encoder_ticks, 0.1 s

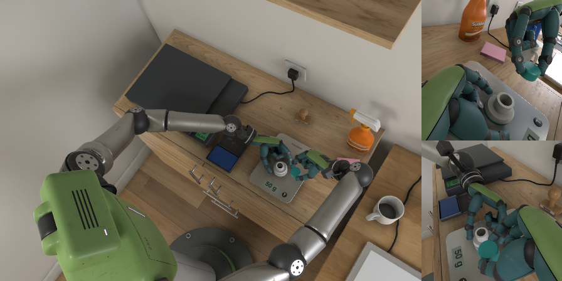R joints 62 7 -50 30 101 -93 -43, 574 -35 103, -67 22 -71, 31 95 0, 16, tips 15 26 125, 15 69 125, 6 45 62, -10 43 56, -22 42 51. L joints 37 35 -60 82 102 -27 9, 554 32 43, -22 -81 -55, -97 26 1, 40, tips 15 -9 124, 15 -84 125, 6 -44 74, -10 -40 66, -22 -39 59. Camera 332 -338 1350, 6 42 -91, 81 -55 -20
2756,2133,1482,2395,3193,989,1561,16,15,26,125,15,69,125,6,45,62,-10,43,56,-22,42,51,2473,2452,1365,2982,3211,1736,2151,40,15,-9,124,15,-84,125,6,-44,74,-10,-40,66,-22,-39,59

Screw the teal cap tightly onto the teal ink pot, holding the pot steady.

2758,2132,1482,2394,3193,987,1561,1,15,34,123,16,61,124,6,45,62,-10,44,55,-21,41,51,2462,2446,1381,2976,3233,1730,2123,40,15,-9,124,15,-84,125,6,-44,74,-10,-40,66,-21,-39,59
